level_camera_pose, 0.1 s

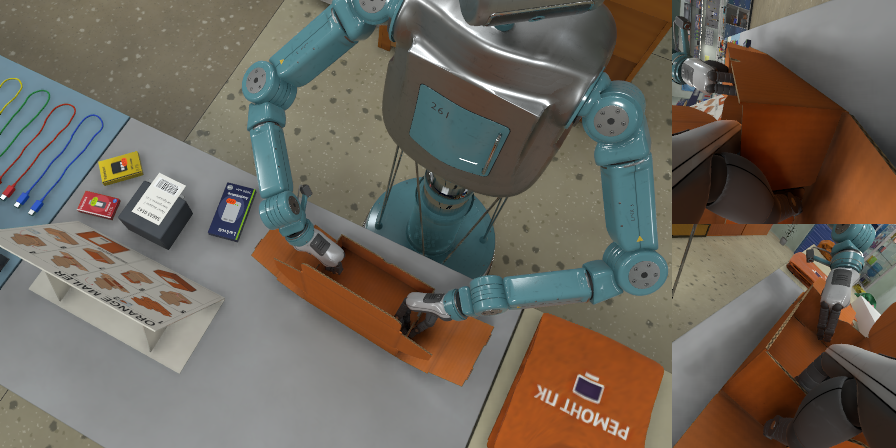R -30 1307 446, 1 100 0, 82 0 -57, 0, tips 16 39 124, 21 50 125, 6 51 125. L 150 1311 289, -29 82 -48, 86 0 -51, 0, tips 13 -40 124, 21 -51 124, 6 -52 125. Base. Camera 2170, -1 92 38, 100 1 0
R493827362501600500582500443000t500500500i500500500m500500500 L537828322471582452586500449000t500500500i500500500m500500500 B500500500

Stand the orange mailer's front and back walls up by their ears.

R492829361500600500582500443000t505533483i498476487m500490494 L538830323467575443585498448000t507467482i499519490m499511494
